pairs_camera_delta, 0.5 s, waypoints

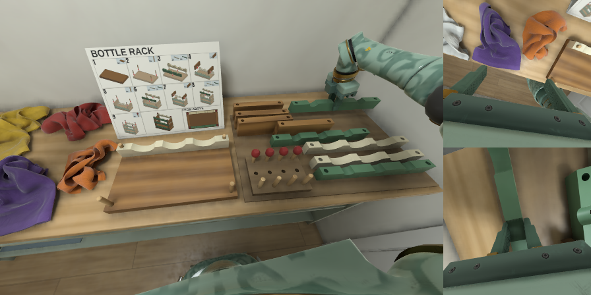R 457 -175 606, 29 56 77, 8 79 -61, 26. L -516 -29 240, 0 61 79, 98 -15 12, 110. Base. Camera 444, 0 -61 -80

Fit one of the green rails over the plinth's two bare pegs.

R: position x=-30 y=-17 z=-50 rotation rx=+0.1 ry=+0.1 rz=+0.0 grip=-26 | L: position x=+0 y=+0 z=+0 | base forward=+0 left=+0 turn_left=+0.0
